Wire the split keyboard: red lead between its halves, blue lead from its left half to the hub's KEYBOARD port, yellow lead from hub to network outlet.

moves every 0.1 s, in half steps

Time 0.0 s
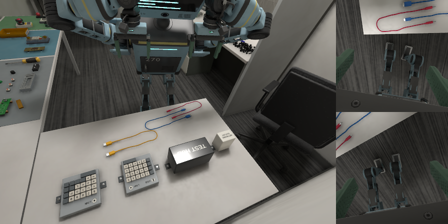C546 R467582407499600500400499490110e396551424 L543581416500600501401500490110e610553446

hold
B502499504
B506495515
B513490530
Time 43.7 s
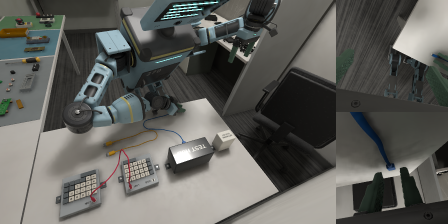C546 R530653403574557536456500590025e424612343 L587581417499600501418500443110e619557481

R504514502500502500500
R502508500
R500504500
R500504500500500502475
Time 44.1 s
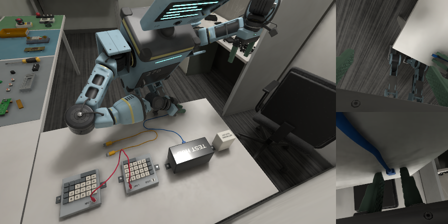C546 R531654404574557536457500590025e425614344 L586581417500600501418500443110e619557481

hold
hold
hold
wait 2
R502498496
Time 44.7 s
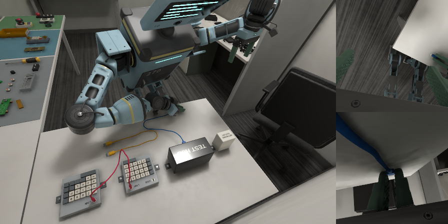C546 R531654404574557536456500590010e425614343 L586581417500600501418500443110e619557481

R502490496
R502472500
R500458502e503468490
R498448500
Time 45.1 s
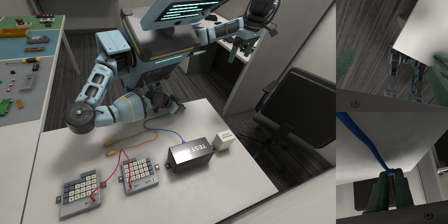C546 R531649403574558535457500590010e426610342 L587581417500600501418500443110e619557481

R497444496504502502500
R494442487511508506500
R491442477519516511500
R485446462528526520500e466454502
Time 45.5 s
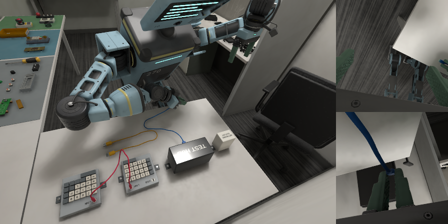C546 R530637401573558535463491592010e423602342 L587581417499600501418500443110e619557481

R479452447537534525500e455454508
R474458436541538527500e446462513
R473462432543540528500
R471468430543542528500
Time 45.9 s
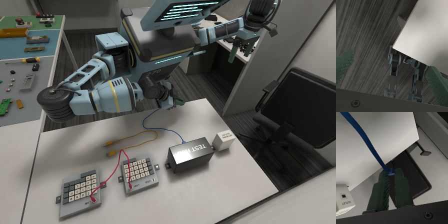C546 R524627388571562533493459591010e412593344 L586581417499600501418500443110e619558481

R471474430541542527500
R471476428541542527500
R471480426541544527500
R470482423541544527500
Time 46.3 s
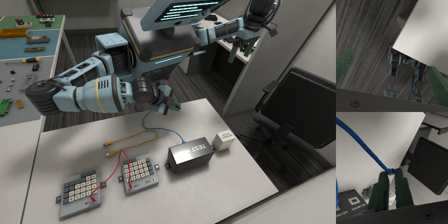C546 R518622372568566530531436570010e404591348 L587581417499600501418500443110e619558481

R470484423541544527500
R469488425539544525500e478486511
R469490425537546525500
R469492425537546525500
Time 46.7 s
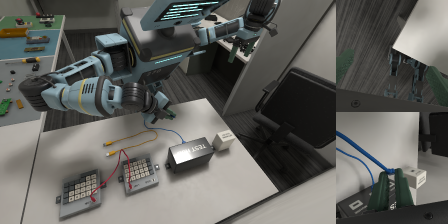C546 R511619356565570528562429534010e399589351 L586581417499600501418500443110e619557481

R471496426537546525500
R472498424537548525500
R470500423535548525500
R469502425535548523500
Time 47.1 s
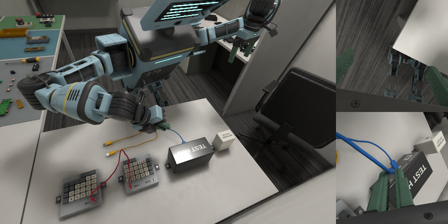C546 R504619340562574526578439490010e398588351 L587581417499600501418500443110e619557481

R469504425535548523500
R470506423533550522500
R470510423533552522500
R471514426533552522500e513490492
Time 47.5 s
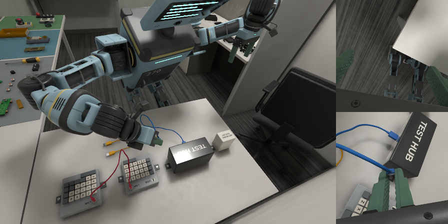C546 R497620323559578524575460447010e400588350 L587581417499600501418500443110e619557481

R471518426533552522500e517490490
R471524428531552522500e518494488
R473534432532550520500e522500489
R481538443526544517500
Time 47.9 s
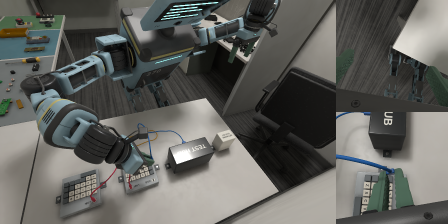C546 R491625308555581522552488415010e404586348 L587581417499600501418500443110e619557481

R491544459520536515500
R501550478513524510500
R511552491505514505500
R516550500502506500500
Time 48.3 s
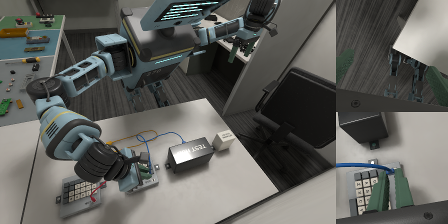C546 R491635302552583520535501406010e407589346 L587581417500600501418500443110e619557481

R515544506
R511530506
R508516503
R504508502
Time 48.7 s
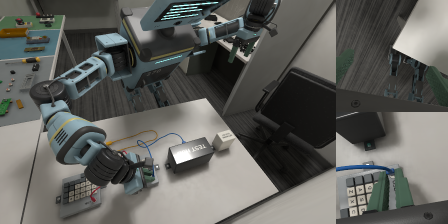C546 R493642303553583520534501406010e409591346 L586581417500600501418500443110e619557481

hold
hold
hold
R500506500
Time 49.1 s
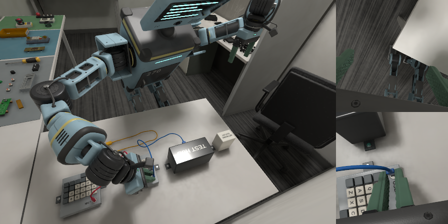C546 R493643303553583520534501406010e409591346 L586581417499600501418500443110e619557481

R500512500
R500520502502500502500
R500522502
R500522502
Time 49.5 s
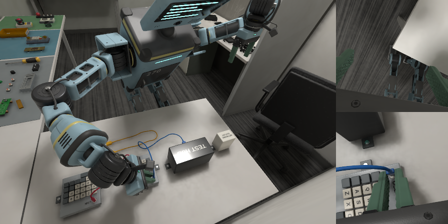C546 R493647304552583521534502406010e409592346 L587581417499600501418500443110e619557481

R498518500
R498514500
R500512500500500502500
R500514500
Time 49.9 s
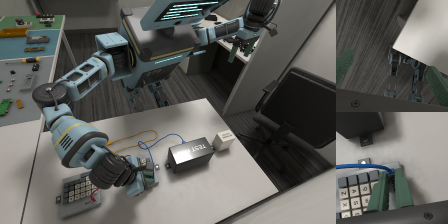C546 R493649304552583520534502406010e409593346 L586581418500600501418500443110e619557481

R500514500
hold
R500510500500500502500
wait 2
R500514500
R500520500
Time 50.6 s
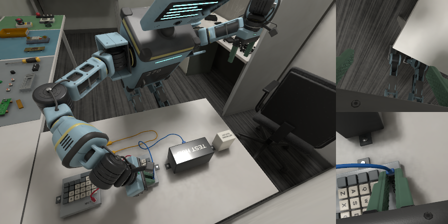C546 R493649304552583520534501406010e409593345 L586581418500600501418500443110e619557481

R500524498499500504500
R500528498
hold
hold
R500522500499502504500
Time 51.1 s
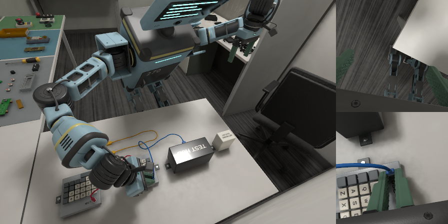C546 R493649304552583521535501406010e410594345 L586581418500600500418500443110e619557481

R500514500
R500506500500500502500
R502498500
R502496500500500500500
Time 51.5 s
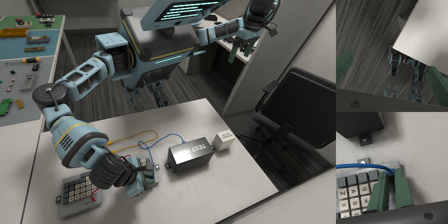C546 R493649304552583520534502406010e409594346 L587581417499600501418500443110e619557481

hold
hold
R502496500500500498519
hold
R500498500
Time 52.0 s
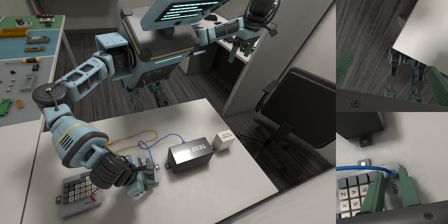C546 R493649304552583520534501406029e409593346 L587581417500600501418500443110e619557481

hold
R496500499
R496494499
R494482497
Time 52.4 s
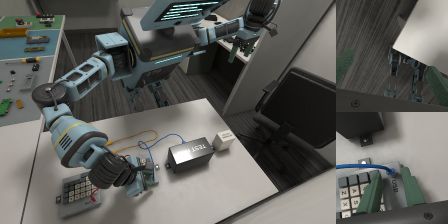C546 R493648304552583520534502406029e409593346 L586581417500600501418500443110e619557481

R490470497
R487458494e494478503
R485450494
R483448494
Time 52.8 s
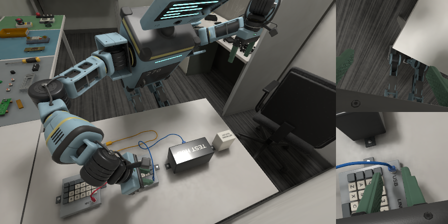C546 R490640303552583520534501406029e407589346 L586581417499600501418500443110e619557481

R483448494
R480444497497500506500
R475440505494498513500
R465440518487498524504
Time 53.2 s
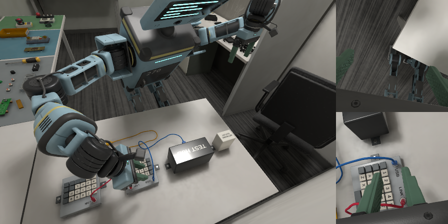C546 R486628302549585519534501406029e405585348 L587581417499600501418500443110e619557481

R455444533481496536500
R443454547478496546500
R434470556475496549500
R428490561473494553505
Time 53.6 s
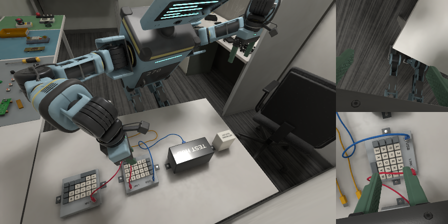C546 R474618311520598505537497407033e400579351 L587581417499600501418500443110e619557481

R423510563475494555500e476488517
R428528561477494555500
R430544557477496553500
R439556551479496554505
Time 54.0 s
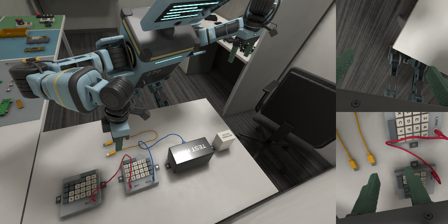C546 R459622324481597486542496409038e396579354 L587581417500600501418500443110e619557481

R446568543481496552500
R459568533484496542500
R471562520488496531500e522510487
R481546510493498519500
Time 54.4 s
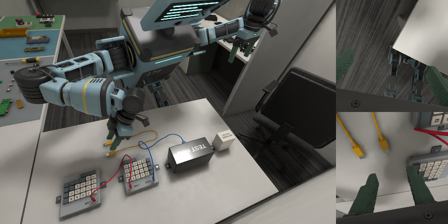C546 R450636332452584474546499411043e399582351 L587581417499600501418500443110e619557481

R490528503
R496516501500500502500
hold
hold
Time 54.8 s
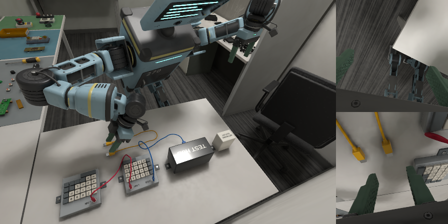C546 R448640332449582473546499411043e400583351 L586581417499600501418500443110e619557481

hold
R502510500502500500484
R502522500
R502538502500498500500
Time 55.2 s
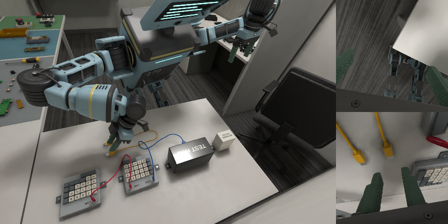C546 R449642332449582474546500411027e401583350 L587581417499600501418500443110e619557481

R502546502
R498544502500498500500
R496536498
R494528497
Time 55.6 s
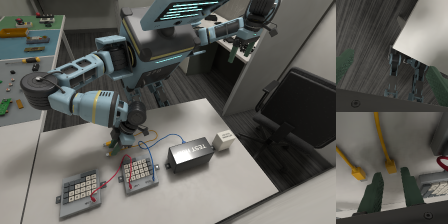C546 R448651332449582473547500412027e402586349 L587581417499600501418500443110e619557481

R494522497
R496514498
R500510500
R500504500
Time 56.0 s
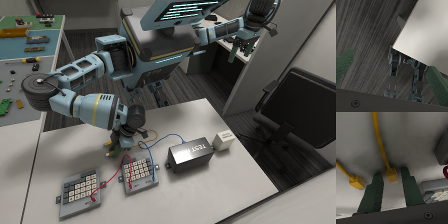C546 R448655332449582473547500412027e401588349 L586581417500600501418500443110e619557481

hold
R500502500500500500473
hold
hold
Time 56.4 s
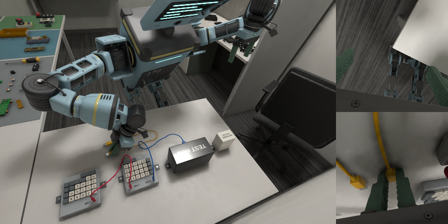C546 R448655332449582473547500412013e402588349 L586581418499600501418500443110e619557481

hold
hold
hold
R500498502e498494500
R497492508e494490501
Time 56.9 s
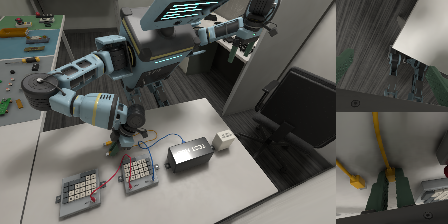C546 R448654333449582473547500412012e401587349 L587581417499600501418500443110e619557481

R496480518500498500500
R498472528502496498500
R511466536502490498500
R527466540504484499500
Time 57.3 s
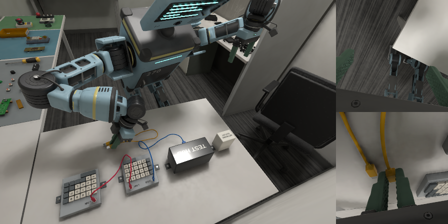C546 R449648339452583471552500415012e400586350 L586581417500600501418500443110e619557481

R547470540506476497500
R561474542507470495500
R571478543507466495500e555470479
R575482542507464495500
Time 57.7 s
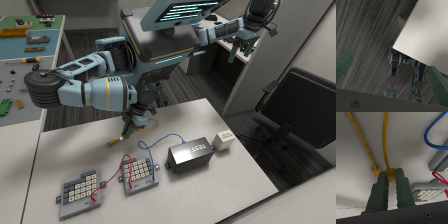C546 R462643348462586465570502429012e409581347 L586582417500600501418500443110e619558481

R579484541507464495500
R579486541505464495500
R580490539502462496500
R580490537502462496500e578478490
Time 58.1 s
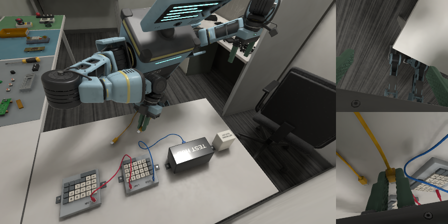C546 R480640356475588459587501451012e425577343 L586581417500600501418500443110e619558481

R582492535502464496500e579478494
R582494533501464496500e579484498
R583496529498464498500e577490500
R585496527498464498500e578490506
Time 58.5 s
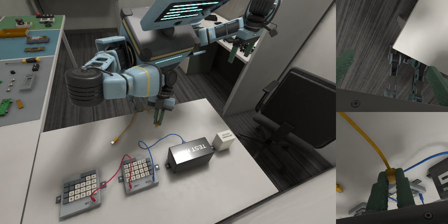C546 R498639362489588454597500476012e442573342 L587582417500600501418500443110e619557481

R586498523496464498500
R586502521496462498500
R587504513494462497500
R586506505494464499500
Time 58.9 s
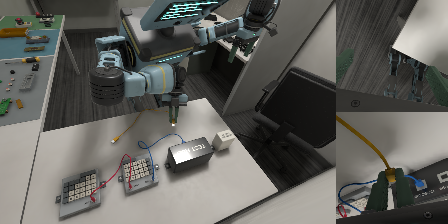C546 R516639366503586450600498503012e457573343 L586581417500600501418500443110e619557481

R583510495492466499500e547500512
R577514484492466499500
R567516468492468499500
R556520457492474499500
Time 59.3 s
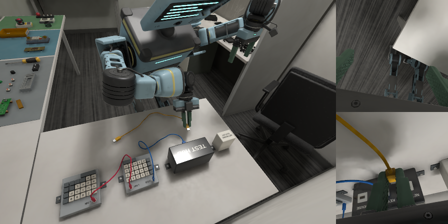C546 R532643361515583447596500527012e465574345 L587581417500600501418500443110e619557481

R540518453494482499500
R526514457496488499500e492504497
R514510470
R507504481
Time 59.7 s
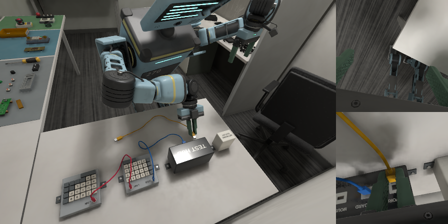C546 R537645353519582446594500534012e464576344 L586581417500600501418500443110e619558481

hold
R501500496
hold
hold
hold
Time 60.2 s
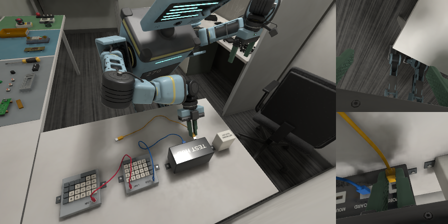C546 R537646353519582446594500534012e464576344 L587581417500600501418500443110e619558481

R501500496
R501500490
R504500484498498498500
R505498480
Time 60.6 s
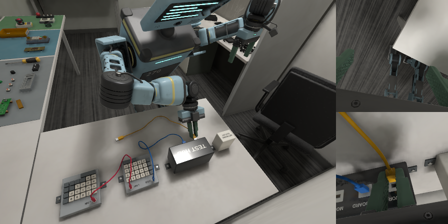C546 R538646350520582446594500535012e463576344 L587581417499600501418500443110e619558481

R504498482
R506500487
R506500489
R504500488
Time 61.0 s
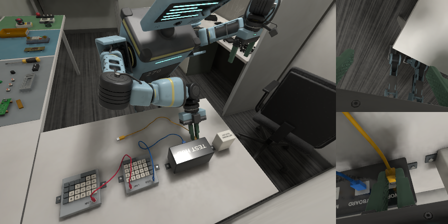C546 R539645347520582446594500535012e462577344 L586581417499600501418500443110e619558481

R503500490
R503500494498500500500
hold
R500500498
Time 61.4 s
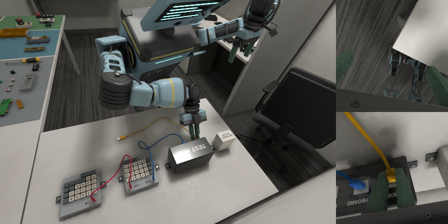C546 R539645346520581445594500535012e462577344 L586581417499600501418500443110e619558481

hold
hold
R503500494
R506500489
R506500485
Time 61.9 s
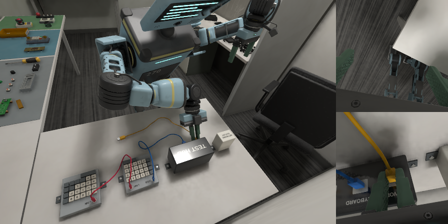C546 R540645345520581445594500535012e462577344 L586581418500600501418500443110e619558481

R506500483498500498500
R506500483496500498500
R509500479
hold
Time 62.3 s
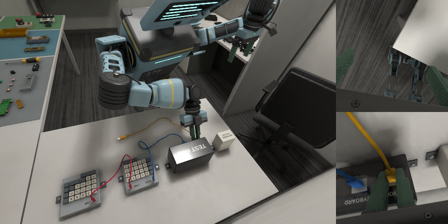C546 R540645345520582446594500535012e462577344 L586581418500600500418500443110e619558481

hold
R509500477496502498500
R509500477498502498500
R509500475498502498500
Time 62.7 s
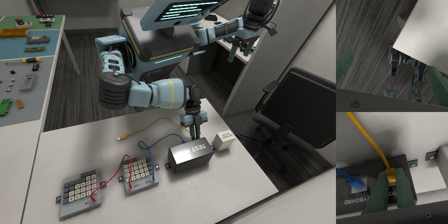C546 R540645345520583447593500536012e462577343 L586581418500600500418500443110e619558481

R509500475498502498500
hold
hold
R507500481498502498500
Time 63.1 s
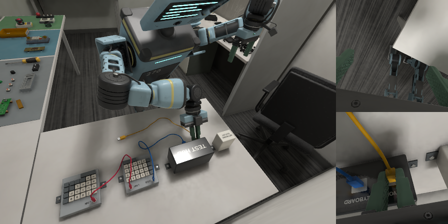C546 R540645345519583448593500536012e461577343 L586581418500600500418500443110e619558481

R504500488
R502500496498502498500e504494502
R500502502500502500500
hold
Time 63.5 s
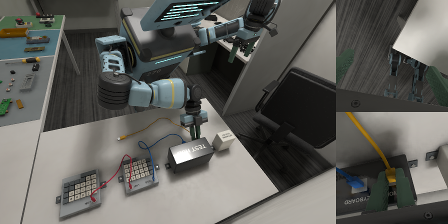C546 R540645345519583448594500535012e462576343 L587581417499600501418500443110e619557481

R500502502
hold
hold
R498502502502500500519
hold
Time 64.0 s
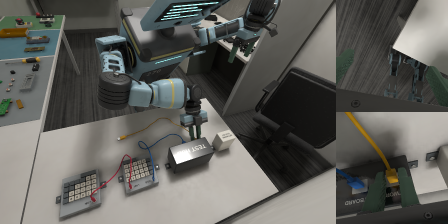C546 R539645345519583448594500535027e462576344 L587581417499600501418500443110e619558481

R500500502
hold
R500496502
R498492504
